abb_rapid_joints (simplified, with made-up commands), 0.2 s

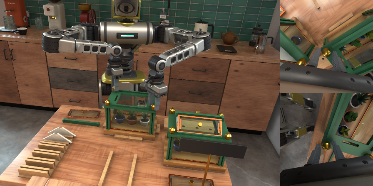R joints 94 30 -101 135 -94 81 -1, 262 -74 192, 0 0 -100, 96 28 0, 35. L joints 97 27 -105 93 -85 78 1, 464 98 190, 0 0 -100, -89 -46 0, 34. Torso joints 479. Base. Camera 1378 -117 735, -88 14 -46, 14 99 5
T_ROB_R: MoveAbsJ [93.9,29.8,-101.1,135.1,-94.1,81.3,-0.9], v10, fine, tool0;
T_ROB_R: g_MoveTo 35.1;
T_ROB_L: MoveAbsJ [96.5,27.4,-105.1,92.5,-84.5,77.8,1.3], v10, fine, tool0;
T_ROB_L: g_MoveTo 34.5;
Set_torso [478.8];
Set_base [0.0,0.0,0.0];

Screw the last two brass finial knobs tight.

T_ROB_R: MoveAbsJ [94.8,29.7,-101.8,135.3,-93.8,80.6,-28.3], v20, fine, tool0;
T_ROB_L: MoveAbsJ [97.0,27.4,-105.5,92.7,-84.2,77.5,28.8], v10, fine, tool0;
Set_torso [477.9];
Set_base [0.0,0.1,0.0];
